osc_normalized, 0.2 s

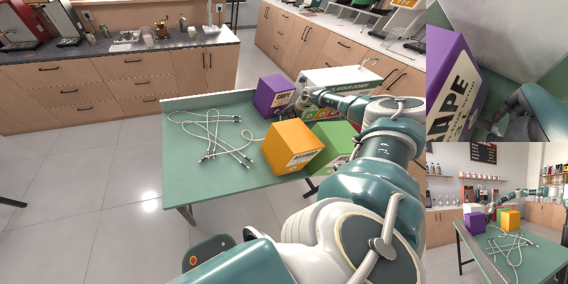R 531 -641 58, 50 42 -76, -7 -86 -51, 7, tips 13 32 124, 16 64 125, 6 44 64, -10 42 57, -22 41 52. Base. Camera 121 -37 611, 56 -24 -80, -40 -92 0

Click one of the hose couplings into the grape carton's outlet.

[-0.001, 0.003, -0.002, 0.000, 0.000, 0.000, 0.85, 0.000, 0.000, 0.000, 0.000, 0.000, 0.000, 0.000, 0.005, 0.011, 0.000, 0.000, 0.000, 0.003, -0.009, 0.014, 0.000, 0.000, 0.000]
